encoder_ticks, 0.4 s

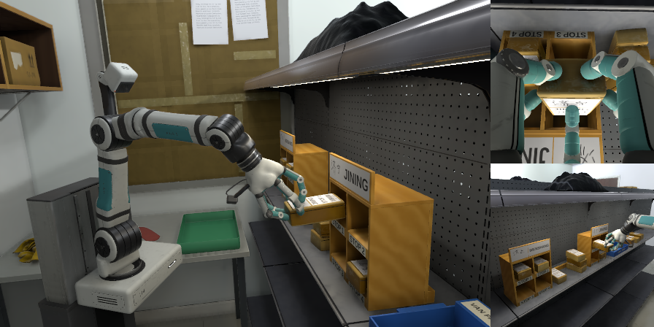R joints 13 1 94 27 57 -84, 637 -31 193, 55 26 -79, 32 81 49, 55, tips 0 -32 144, 29 -11 143, 29 33 146, -19 26 144, -41 -17 147. Torso joints 621. Base. Camera 786 -820 479, -31 93 -21, 95 31 -6
2192,2056,3122,2353,2695,1098,55,0,-32,144,29,-11,143,29,33,146,-19,26,144,-41,-17,147,621,0,0,2048

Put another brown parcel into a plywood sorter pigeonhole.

2155,2127,3063,2358,2655,1116,41,0,-31,143,26,-9,143,17,20,141,-17,23,142,-25,-9,142,621,0,0,2048
